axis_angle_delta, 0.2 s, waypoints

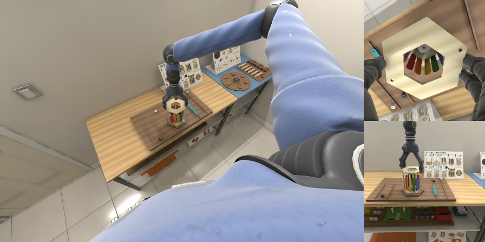R 715 -194 206, 0 0 -100, 25 97 0, 126, tips 0 -76 177, 15 73 178, -15 72 178. Base. Head -20 55. Camera 126 -31 890, 53 -19 -82, -34 -94 0

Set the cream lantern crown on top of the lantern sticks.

position: 0.0 0.0 -0.5; gripper: 11.1; thumb: 0.0 2.1 0.2; index: 0.0 -1.7 0.2; middle: 0.0 -1.9 0.2
base: 0.0 0.0 0.0
head: 0.1 0.0
